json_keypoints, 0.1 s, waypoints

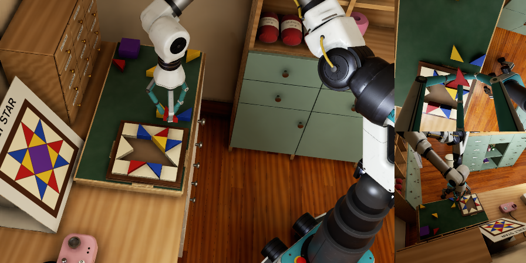R 309 -542 109, 0 0 -100, -49 87 0, 22, tips 0 -18 199, 15 9 199, -15 8 199. Base. Camera 855 156 1165, -43 -44 -79, -77 63 6
{"arm": {"points": [309.2, -541.5, 229.0, 319.3, -560.0, 109.0, 298.6, -523.4, 109.0], "thumb": [0.0, -18.0, 198.5], "index": [15.0, 8.6, 199.3], "middle": [-14.7, 8.3, 198.7]}, "base": [0.0, 0.0, 0.000]}

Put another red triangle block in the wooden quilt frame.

{"arm": {"points": [347.8, -493.7, 229.1, 354.5, -505.7, 109.1, 340.8, -482.0, 109.1], "thumb": [0.0, -12.3, 196.4], "index": [4.4, 2.7, 196.0], "middle": [-4.9, 3.0, 195.7]}, "base": [0.0, 0.2, 0.000]}
